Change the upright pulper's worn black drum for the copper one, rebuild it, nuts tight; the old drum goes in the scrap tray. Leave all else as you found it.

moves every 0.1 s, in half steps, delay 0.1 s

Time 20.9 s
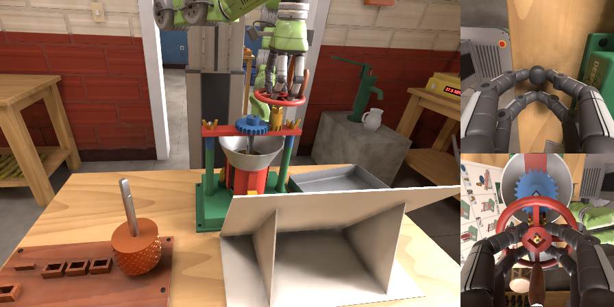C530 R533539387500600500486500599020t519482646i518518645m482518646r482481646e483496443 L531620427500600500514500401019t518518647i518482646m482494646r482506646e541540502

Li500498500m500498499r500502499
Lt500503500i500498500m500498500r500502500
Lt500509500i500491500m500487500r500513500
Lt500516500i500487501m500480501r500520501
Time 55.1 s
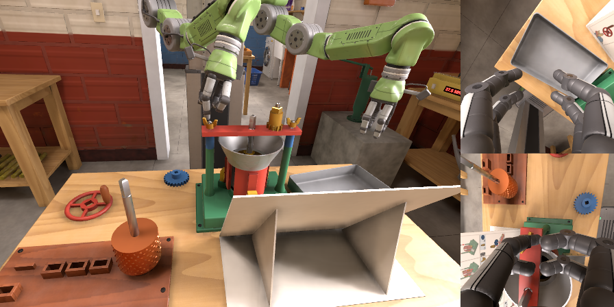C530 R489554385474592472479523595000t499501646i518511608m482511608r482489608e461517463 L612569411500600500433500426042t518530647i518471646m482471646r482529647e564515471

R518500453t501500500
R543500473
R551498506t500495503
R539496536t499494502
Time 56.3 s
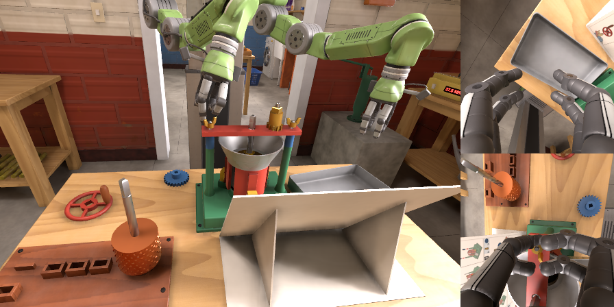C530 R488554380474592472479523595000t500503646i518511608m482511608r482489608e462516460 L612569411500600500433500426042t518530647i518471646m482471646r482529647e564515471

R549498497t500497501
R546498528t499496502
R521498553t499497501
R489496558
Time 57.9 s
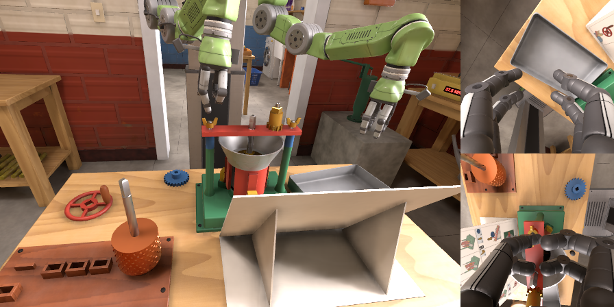C530 R491548383491599491484507599000t500500647i518511608m482511608r482489608e462510455 L612569411500600500433500426042t518530647i518471646m482471646r482529647e564515471

R504492489513502487500
R500496500505500495500
hold
hold
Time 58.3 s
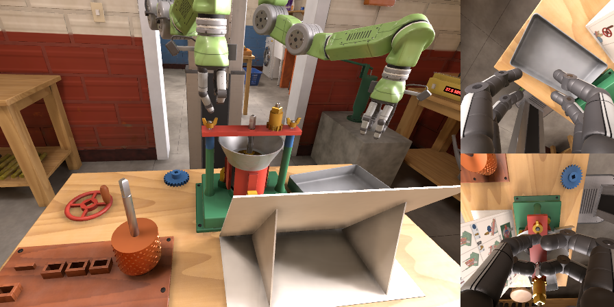C530 R493547381500600501486499599000t500500647i518511608m482511608r482489608e461506448 L612569411500600500433500426042t518530647i518471646m482471646r482529647e564515471

hold
hold
R496500499
hold
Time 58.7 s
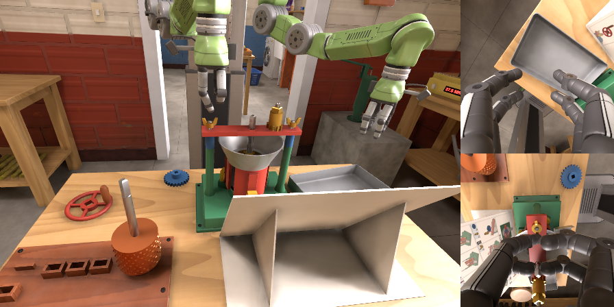C530 R493547381500600500486500599000t500500647i518511608m482511608r482489608e461506448 L612569411500600500433500426042t518530647i518471646m482471646r482529647e564515471

hold
hold
Rt501495502i500502505m500502505r500498505
Rt505469506i500517523m500517523r500483523
Rt510436501i500553533m500553533r500447533
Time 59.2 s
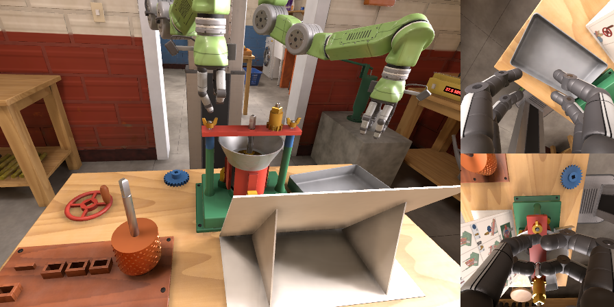C530 R492547381500600500486500599000t500499648i518512609m482511609r482489610e461506448 L612569411500600500433500426042t518530647i518471646m482471646r482529647e564515471

Rt513418484i500580517m500580517r500420516
Rt512434476i500572496m500572496r500428496
Rt507462477m500543485r500458485
R497500503t505485488
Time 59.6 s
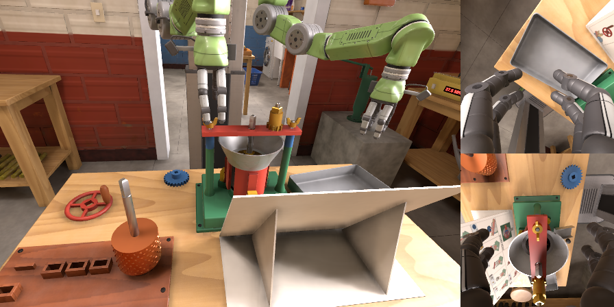C530 R492547381500600500486500599126t514414639i518587638m482586638r482413638e461506448 L612569411500600500433500426042t518530647i518471646m482471646r482529647e564515471

Ri500505496r500495496
hold
R499506502500496500500t500507506i500494503m500493504r500507504
R499520502500490500500t500512510i500487508m500487508r500513508
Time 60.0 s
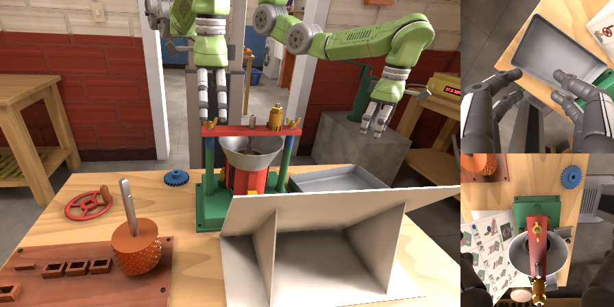C530 R492547381500600500486500599126t519400627i518602629m482602629r482399629e461507448 L612569411500600500433500426042t518530647i518471646m482471646r482529647e564515471

R497530503498488500500t500512510i500487508m500487508r500513508
R497530503t500511509i500488508m500488508r500512508
R499520502t500511507i500488508m500488508r500512508
R499508502t500511507i500488508m500488508r500511508
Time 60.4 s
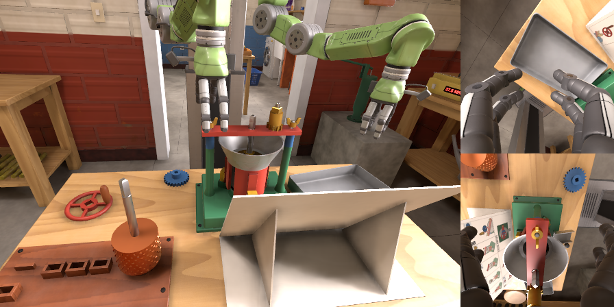C530 R492553381500600500480500598126t519413639i518588638m482588638r482413638e461510449 L612569411500600500433500426042t518530647i518471646m482471646r482529647e564515471

Rt500510505i500489506m500489506r500512506
Rt500508503i500488504m500488504r500513503
Rt500506501i500489502m500489502r500513501
R498498500t500505500i500489501m500489501r500511500
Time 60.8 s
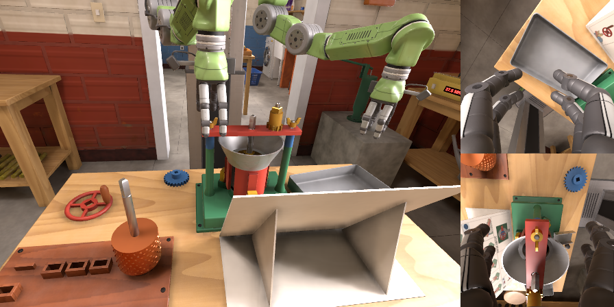C530 R492554381500600500480500598126t519427646i518574646m482574646r482428646e461511450 L612569411500600500433500426042t518530647i518471646m482471646r482529647e564515471

Rt500499500i500495500m500495500r500505500
Rt500498500i500495500m500495500r500506500
Rt500504500i500496500m500495500r500506500
Ri500495500m500495500
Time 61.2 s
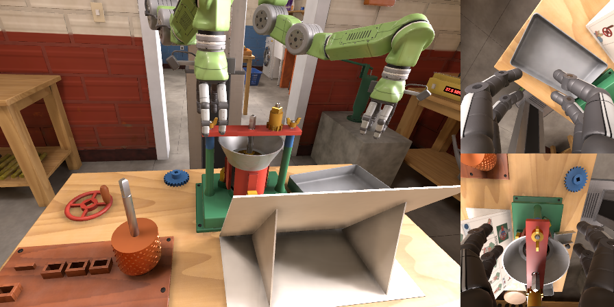C530 R492554381500600500480500598119t519428646i518563647m482564647r482438646e461511449 L612569411500600500433500426042t518530647i518471646m482471646r482529647e564515471

Rt500507500i500495500m500495500r500506500
Rt500506500i500495500m500495500r500506500
Rt500505500i500495500m500495500r500506500
Rt500505500i500495500m500495500r500506500
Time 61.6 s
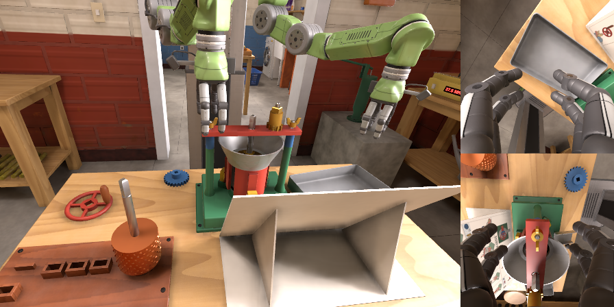C530 R492554381500600500480500598104t519437647i518557647m482557647r482446646e461511449 L612569411500600500433500426042t518530647i518471646m482471646r482529647e564515471

Rt500505500i500495500m500495500r500506500
Rt500505500i500495500m500495500r500506500
Rt500505500i500495500m500495500r500506500
Rt500505500i500495500m500495500r500506500
